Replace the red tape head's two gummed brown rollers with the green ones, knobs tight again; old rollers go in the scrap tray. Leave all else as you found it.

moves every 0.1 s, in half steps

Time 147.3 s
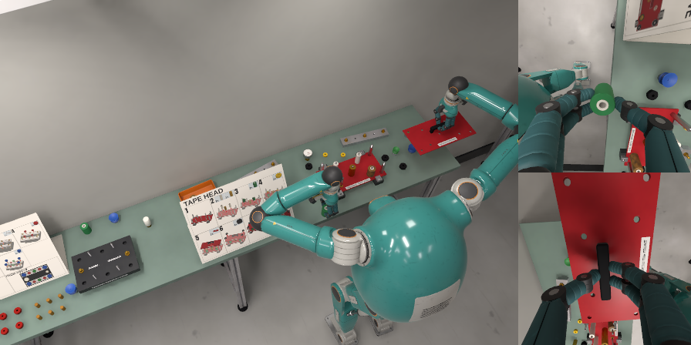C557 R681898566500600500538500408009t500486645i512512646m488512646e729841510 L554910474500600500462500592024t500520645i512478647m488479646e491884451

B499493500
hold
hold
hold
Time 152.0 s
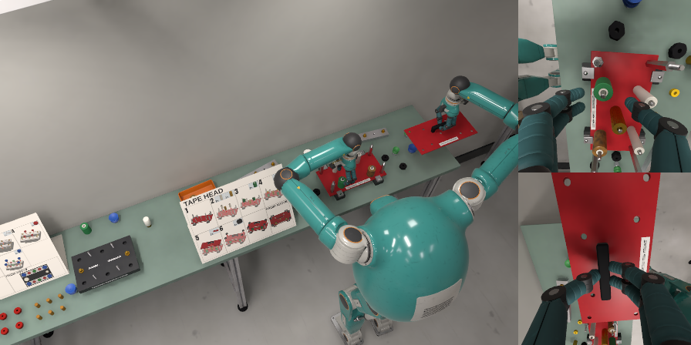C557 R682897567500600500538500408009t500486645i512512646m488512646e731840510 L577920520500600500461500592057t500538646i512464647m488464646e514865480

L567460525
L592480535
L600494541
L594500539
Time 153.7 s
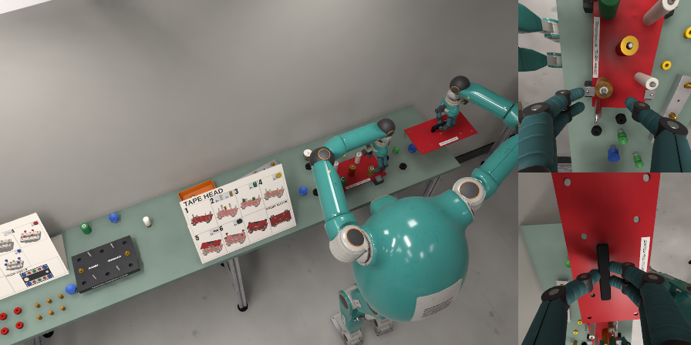C557 R682897567500600500538500408009t500486645i512512646m488512646e731840510 L610918533500600500461500592057t500538646i512464647m488463646e546853494

Le513438490
L500498500e517438490
Le522442489
Le520454489
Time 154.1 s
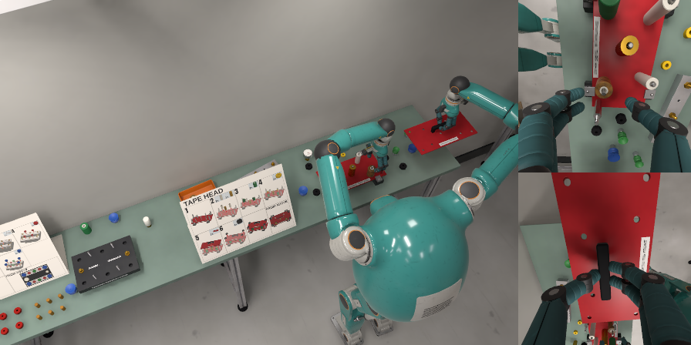C557 R682898567500600500538500408009t500486645i512512646m488512646e731841510 L610918533500600500461500592057t500538646i512464647m488463646e550840492

hold
hold
hold
hold
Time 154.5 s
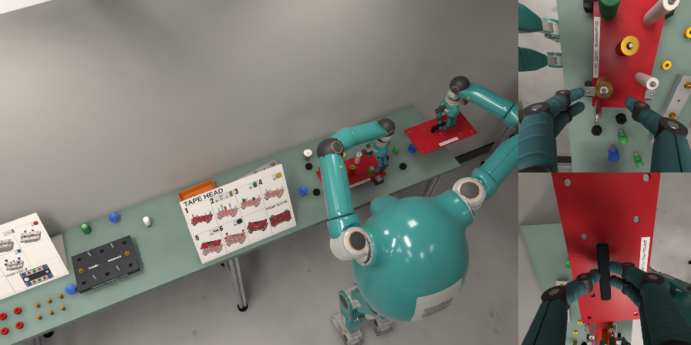C557 R682898567500600500538500408009t500486645i512512646m488512646e731841510 L610918533500600500461500592057t500538646i512464647m488463646e552837491

L500502500t500499500i500501500m500501500
L499518497t500495500i500505500m500505500
L499536497
L501546498t500495500i500505500m500505500
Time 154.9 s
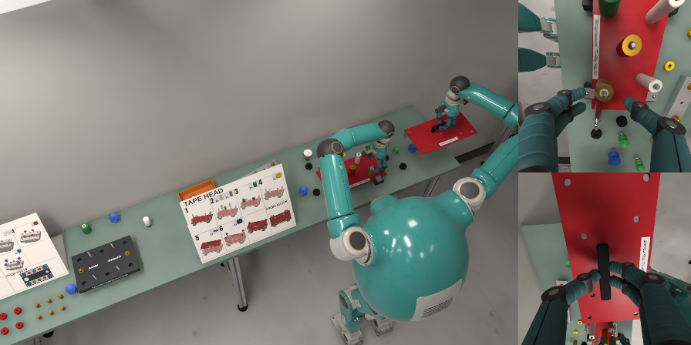C557 R682898567500600500538500408009t500486645i512512646m488512646e731840510 L609922533500600500461500592051t500535646i512467647m488467647e552839492

L500546500t500494500i500505500m500505500
L500536500t500494500i500505500m500505500
L500526500t500494500i500505500m500505500
Lt500494500i500505500m500505500
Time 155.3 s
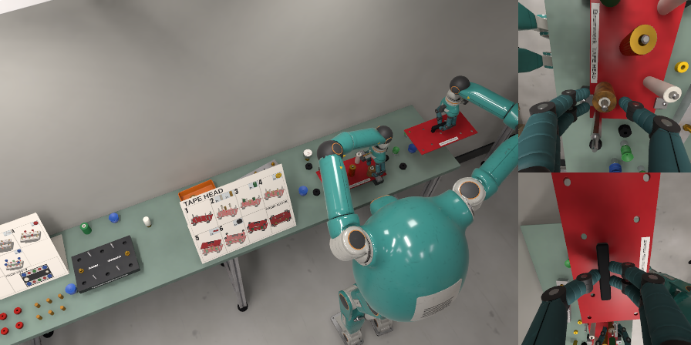C557 R682898567500600500538500408009t500486645i512512646m488512646e731840510 L610929533500600500461500592041t500529646i512471647m488471647e552844493

L498504499t500494500i500505500m500505500
Lt500494500i500505500m500505500
Lt500494500i500505500m500505500
Lt500499500i500505500m500505500
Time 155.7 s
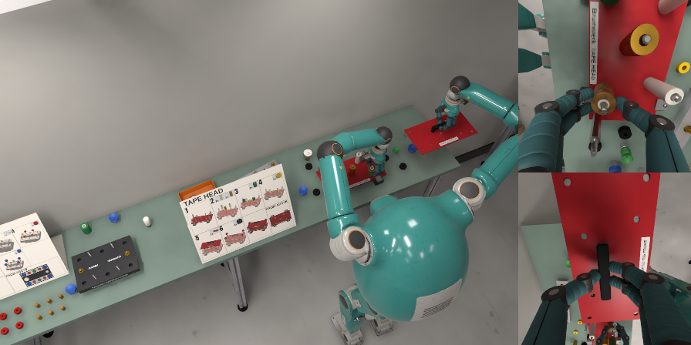C557 R682898567500600500538500408009t500486645i512512646m488512646e731840510 L609930533500600500461500592028t500523646i512477647m488477647e552844493

Lt500500499i500501500m500505500
Lt500492497i500505498m500504499
L500496500t500484495i500509497m500507498
L500472500m500507497
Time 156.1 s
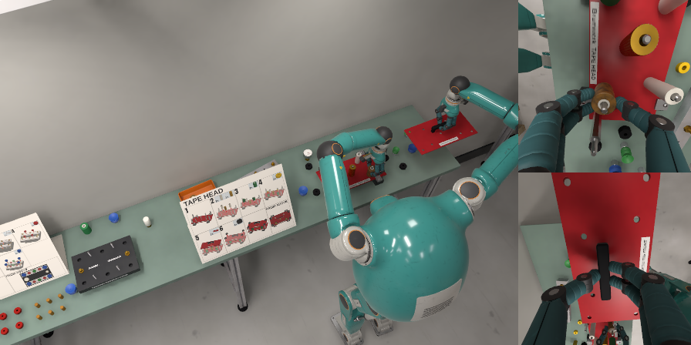C557 R682898567500600500538500408009t500486645i512512646m488512646e731841510 L609930533500600500461500592026t500522646i512478647m488479647e552844493

L501444498
L501428498t500487496i500509497
L499428497t500488496i500510497
L498424499
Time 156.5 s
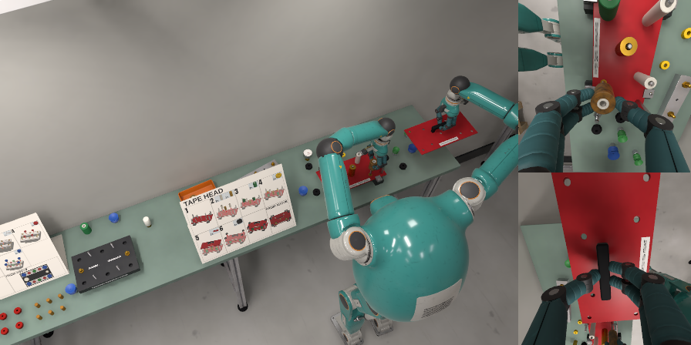C557 R682897567500600500538500408009t500486645i512512646m488512646e731840510 L609915533500600500461500592025t500521646i512478647m488479646e551837491

L488424504m500508498
L453444526500498500500
L413470549500496500500
L388490562498496499500t500487495i500511496
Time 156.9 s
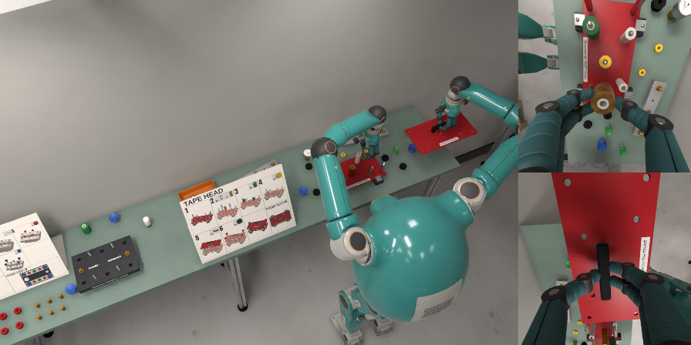C557 R682898567500600500538500408009t500486645i512512646m488512646e731840510 L597905540500600500460500591025t500521646i512478647m488479646e546833488

L385496565500496500500
L391498561500496500500t500486495i500512496m500509497
L403498553500496500500t500486495i500513496m500510497
L422500544t500485495
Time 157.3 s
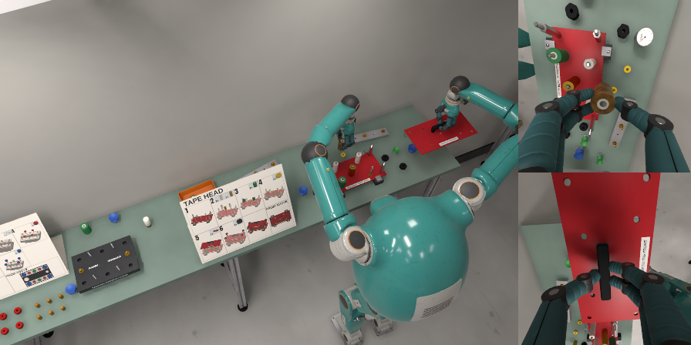C557 R682897567500600500538500408009t500486645i512512646m488512646e731840510 L574904553501600500457501590025t500520645i512478646m488479646e538838488

L441500532502498501500
L469498518t500485494i500514496m500511496
L490498504
Lt500484494
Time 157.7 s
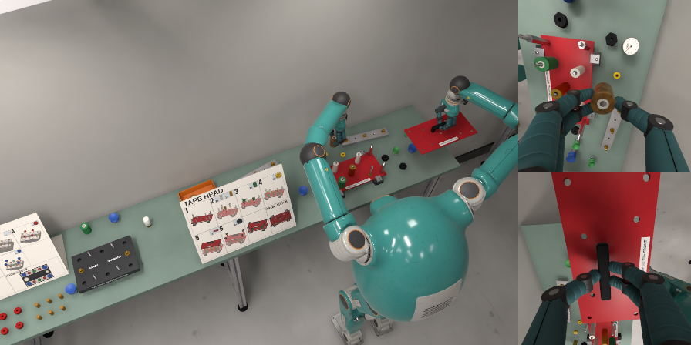C557 R682897567500600500538500408009t500486645i512512646m488512646e731840510 L568904556501600500457500590024t500520645i512478647m488479646e537840488

hold
L500500500
B500502500
B500504500
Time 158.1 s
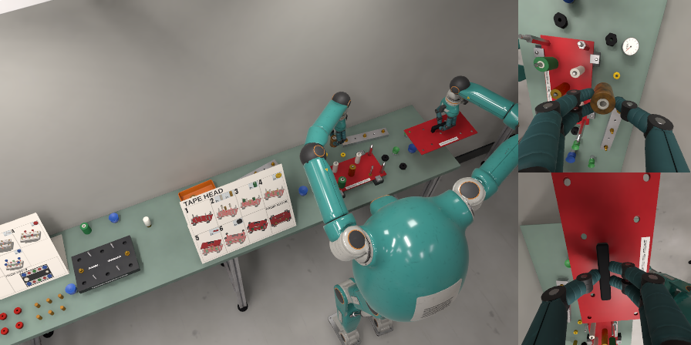C557 R682898567500600500538500408009t500486645i512512646m488512646e731840510 L568904556500600500456500590024t500520645i512478647m488479646e537840488

Rt500538472i500466479 B501506500
B501509500
B501512500
B501514500
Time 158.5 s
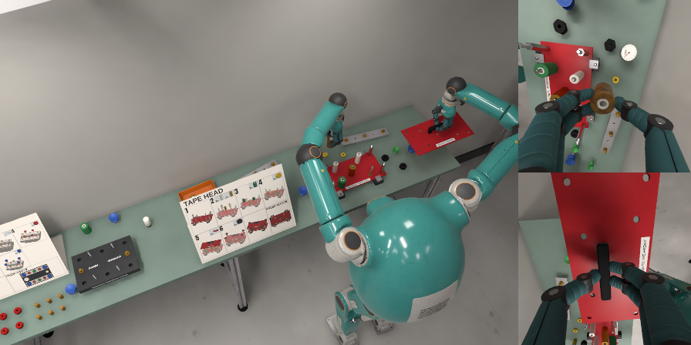C557 R678898565500600500538500408009t500487644i512512646m488513646e727840509 L564905555500600500456500590024t500520645i512478647m488479646e533840487

B501516500
B501519500
B501521500
B501524501
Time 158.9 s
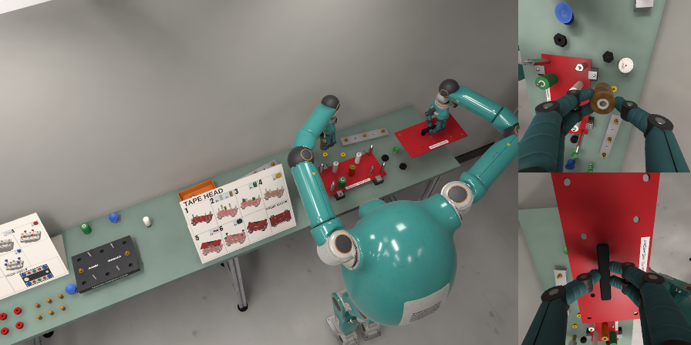C557 R670898563500600500538500408009t500487644i512512646m488513646e720840507 L556905552500600500456500590024t500520645i512478647m488479646e526840484

B502526501
B502528500
B502529500
B502531500
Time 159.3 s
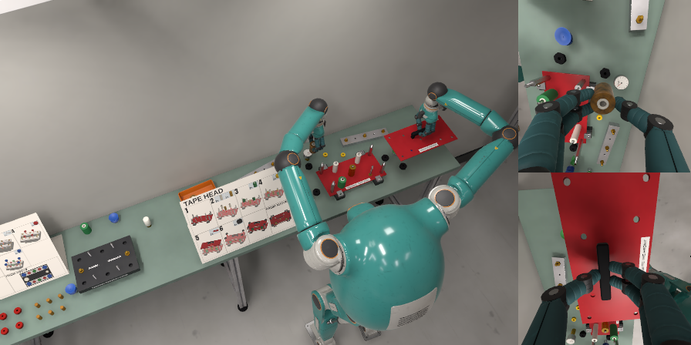C557 R659898559500600500538500408009t500487644i512512646m488513646e708840503 L546905549500600500456500590024t500520645i512478647m488479646e514840480

B502532500
B502534500
B503536501
B503537501
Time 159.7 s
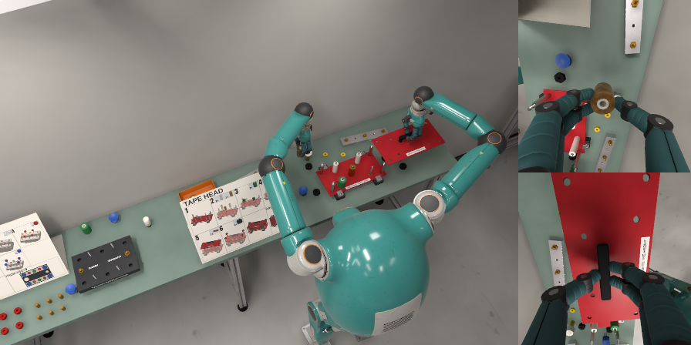C557 R644898554500600500539500408009t500487644i512512646m488513646e694840498 L530904543500600500456500590024t500520645i512478647m488479646e500840476

B502538500
B502539500
B503539500
B503539500
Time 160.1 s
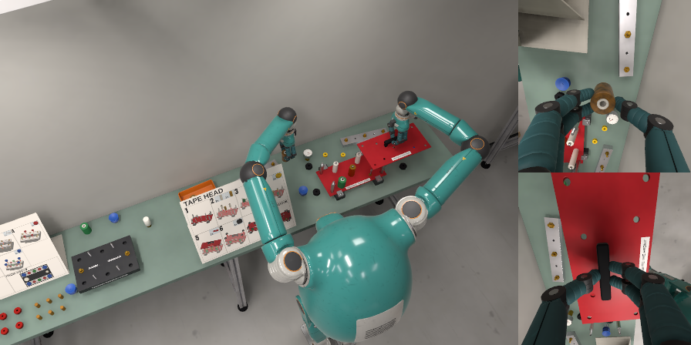C557 R630897549500600500539500408009t500487644i512512646m488513646e678840493 L516904538500600501456500590024t500520645i512478647m488479646e485840470

B503540500
B503541501
B502541501
B502540500
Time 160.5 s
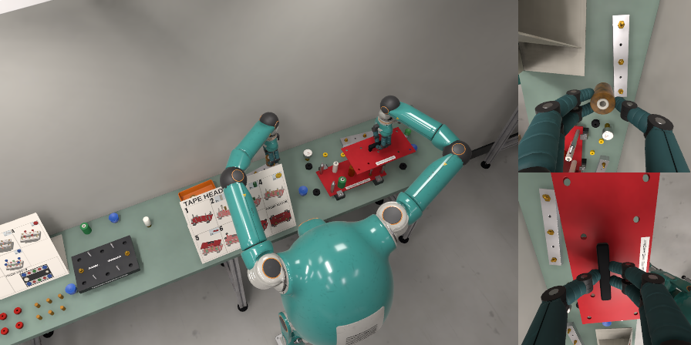C557 R610898543500600500539500408009t500487644i512512646m488513646e662840488 L497905532500600500456500590024t500520645i512478647m488479646e468840464

B503540500
B503539500
B503539501
B502538501
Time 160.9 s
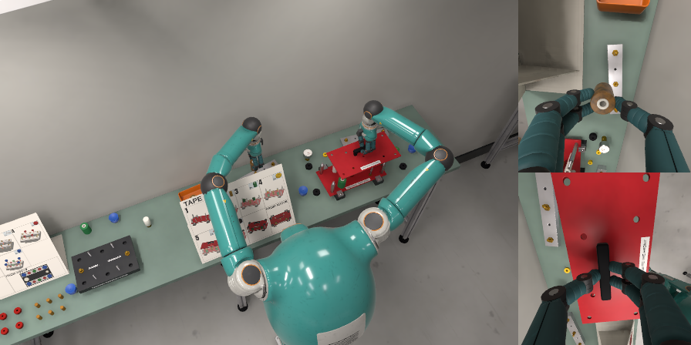C557 R596898538500600500539500408009t500487644i512512646m488513646e645840482 L483905527500600500456500590024t500520645i512478647m488479646e452840459

B502537500
B502535500
B503534500
B503533500
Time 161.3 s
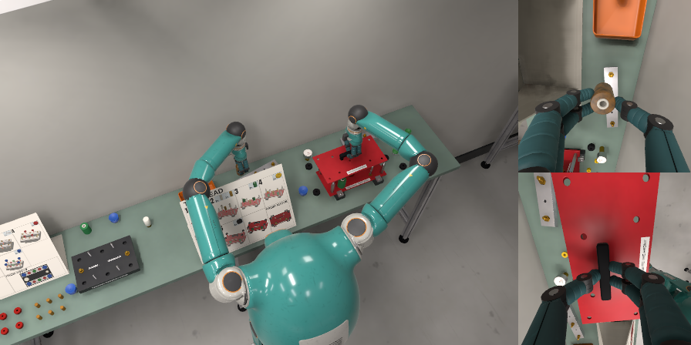C557 R580898533500600500539500408009t500487644i512512646m488513646e631840477 L466904522500600500456500590024t500520645i512478647m488479646e437840454

B502531500
B502529501
B502528501
B501526500
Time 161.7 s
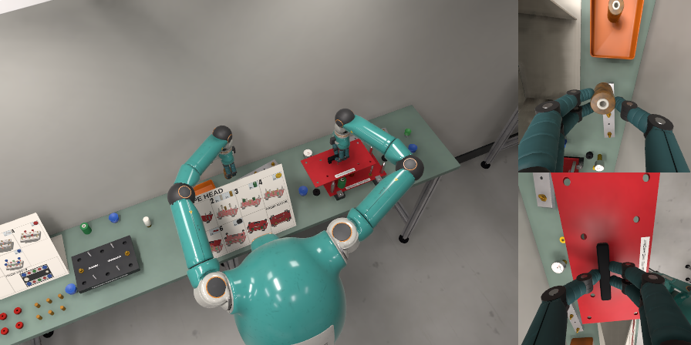C557 R568897529500600500539500408009t500487644i512512646m488513646e618840473 L454904517500600500456500590024t500520645i512478647m488479646e424840450

B501523500
B501521500
Lt500485495i500515495m500512496 B502519500
B501517500
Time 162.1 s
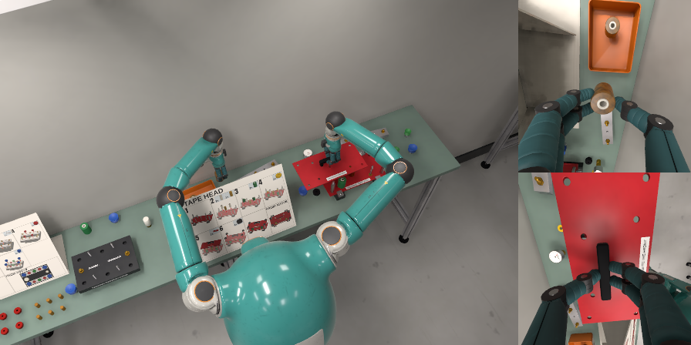C557 R560897526500600500539500408009t500487644i512512646m488513646e609840470 L447904515500600500456500590024t500520645i512478647m488479646e416840446

B501514500
B501511500
B501509500
B500507500
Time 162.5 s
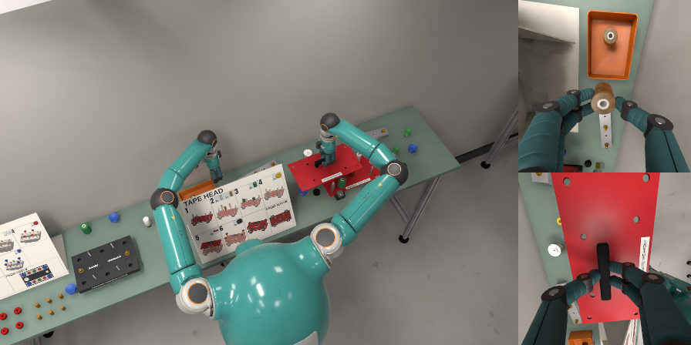C557 R555897524500600500539500408009t500487644i512512646m488513646e604840469 L442904513500600500456500590024t500521646i512478646m488480646e411840445

hold
hold
hold
hold
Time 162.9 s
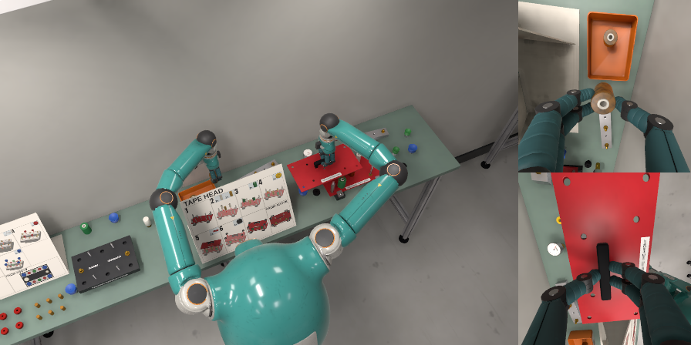C557 R555898524500600500539500408009t500487644i512512646m488513646e604840468 L441904513500600500456500590024t500521646i512478646m488480646e410840444

hold
hold
hold
hold
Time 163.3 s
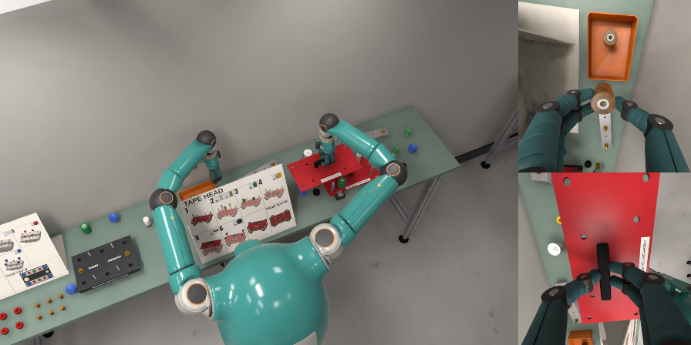C557 R555898524500600500539500408009t500487644i512512646m488513646e604840468 L441904513500600500456500590024t500521646i512478646m488480646e410840444

L473500491
L446504484
L436526482
L444550483
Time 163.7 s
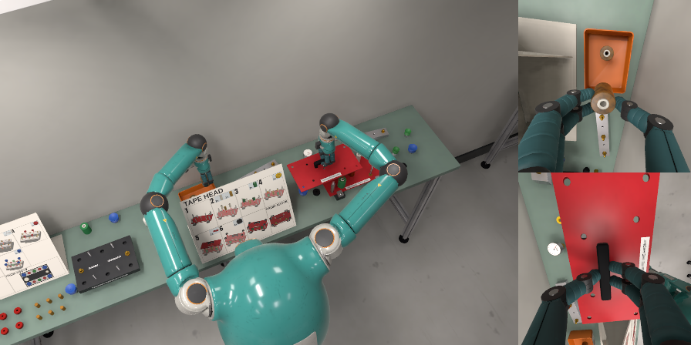C557 R554897524500600500539500408009t500487644i512512646m488513646e604840468 L431908510500600501456500590024t500521646i512478646m488480646e403840441

L467560491497500501500
L490552498
L500530500
L501510498
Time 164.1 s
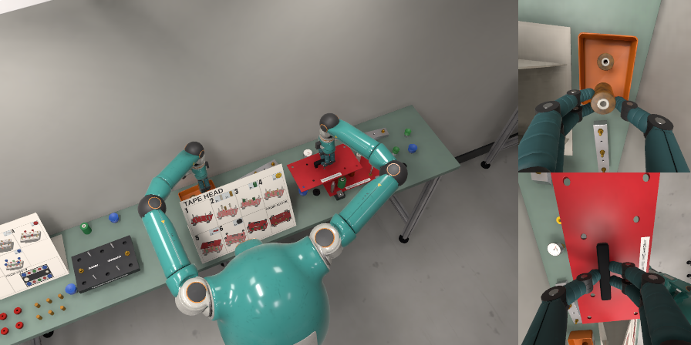C557 R555898524500600500539500408009t500487644i512512646m488513646e604841468 L428917509500600500456500590024t500521646i512478646m488480646e399845441

hold
hold
L503530499
L503562499
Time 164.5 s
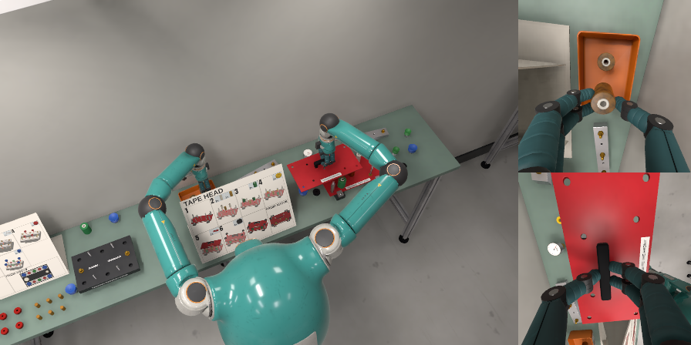C557 R555897524500600500539500408009t500487644i512512646m488513646e604840468 L428922509500600499456501590024t500521646i512478646m488480646e399846441

L501576498502502501500
L500568500
L500552500
Rt500538474 L500536500
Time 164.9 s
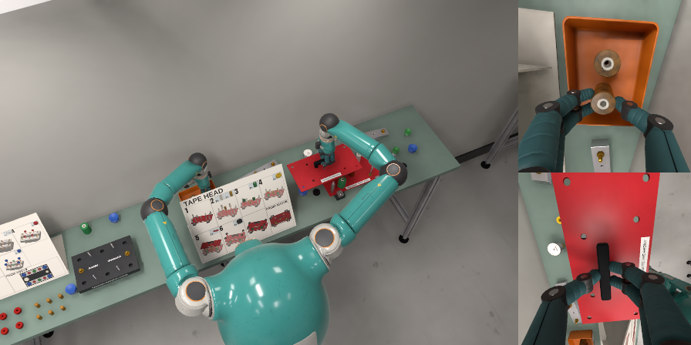C557 R555898524500600500539500408009t500487644i512512646m488513646e604841468 L428935509500600500456500590024t500521646i512478646m488480646e399854443

L500516500
L498504499
hold
hold
Lt500488496i500511497m500509497
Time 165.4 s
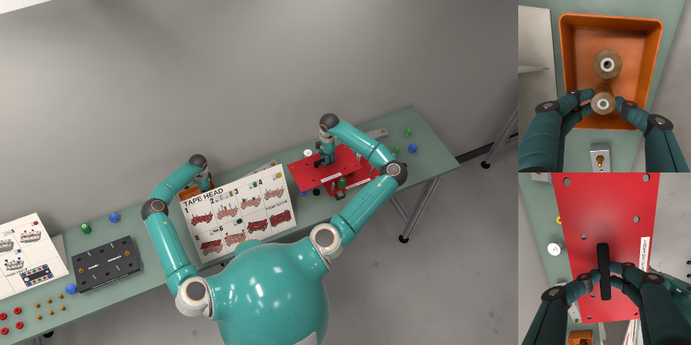C557 R555897524500600500539500408009t500487644i512512646m488513646e604840468 L428936509500600500456499590024t500521646i512478646m488480646e399855443

L500498500t500496499i500504499m500503499
Lt500501500i500499500m500499500
Lt500502500i500498500m500498500
Lt500503500i500497500m500497500
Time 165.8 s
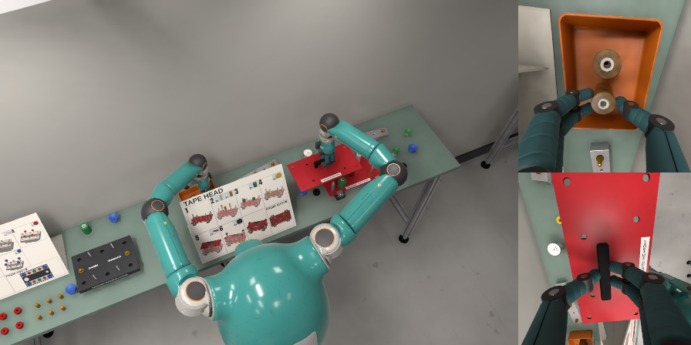C557 R555898524500600500539500408009t500487644i512512646m488513646e604840468 L428936509500600500456499590029t500523646i512476647m488478646e399855443

L501496498t500504500i500496500m500496500
L501484498t500513499i500489500m500488500
L500468500t500513499m500488500
L498446499499502502500
